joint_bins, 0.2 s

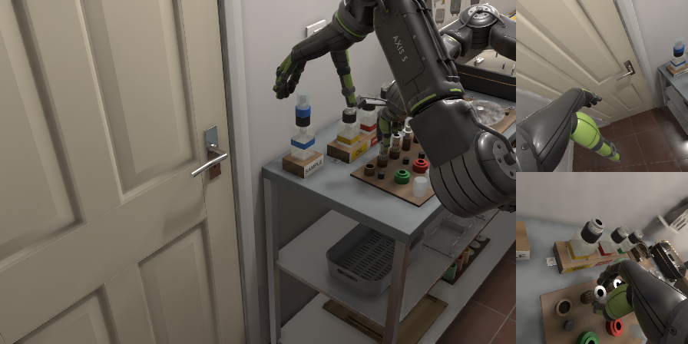R joints 100 25 -113 100 -110 97 -43, 496 -161 80, -1 0 -100, 48 -88 0, 33, tips 15 24 124, 24 72 125, 6 73 125, -10 40 65, -21 39 59. L joints 131 60 -86 91 92 -97 31, 463 339 442, 0 0 -100, -100 0 0, 96, tips 15 12 123, 21 -106 124, 4 -106 125, -13 -107 122, -28 -104 102. Torso joints 458. Base. Camera 104 1101 831, 45 -71 -54, -85 -52 -4

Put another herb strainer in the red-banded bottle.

126 128 127 128 126 127 129 70 128 130 128 128 125 128 128 125 128 128 128 128 128 128 129 128 128 128 128 128 128 128 255 128 128 128 128 128 128 128 128 128 128 128 128 128 128 128 128 128 128 128
